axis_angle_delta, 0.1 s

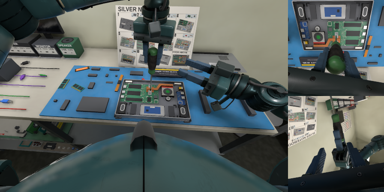R 400 -132 211, 57 82 0, -82 57 0, 50. L 456 -30 201, 0 0 -100, 30 95 0, 33. Base. Head 0 51. Camera 104 0 440, 62 0 -78, 0 -100 0

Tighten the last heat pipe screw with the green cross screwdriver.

right position: 0.1 0.0 -0.1
left position: 0.5 -0.1 -0.1; rotation: 0.00 0.00 1.00 28.0; gripper: 1.2
base: 0.0 0.0 0.0
